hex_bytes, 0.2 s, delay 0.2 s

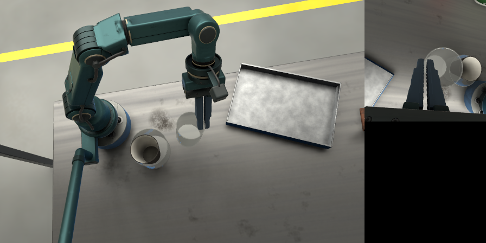R -11 619 182, -3 88 -47, -97 -15 -20, 4. Camera 1678, -9 95 29, 100 10 0

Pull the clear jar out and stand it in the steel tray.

7F969F80F8F582B686FFF
